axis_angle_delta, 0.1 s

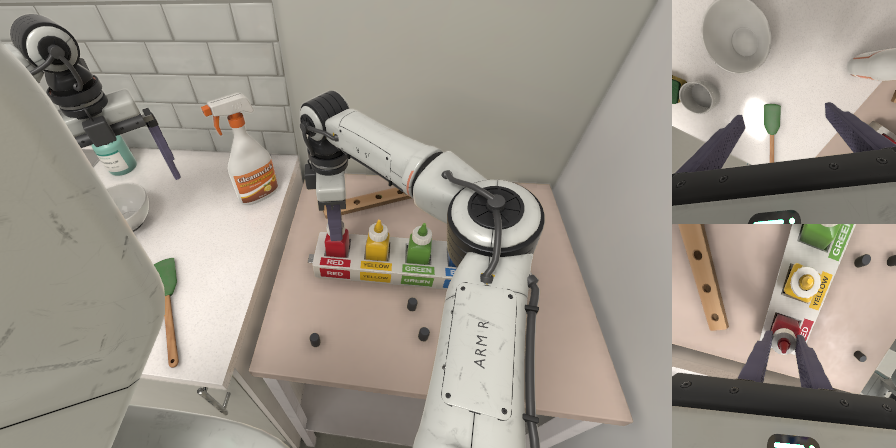R 568 -103 977, 0 -1 -100, -99 -15 0, 36. L 537 261 1098, 0 0 -100, 64 -77 0, 128. Base. Camera 98 -192 1538, 64 12 -76, 12 -99 -6

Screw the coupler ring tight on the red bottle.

right position: 0.0 0.1 0.0; rotation: 0.02 -0.01 -1.00 26.5; gripper: 2.3
left position: 0.0 0.0 0.0
base: 0.0 0.0 0.0
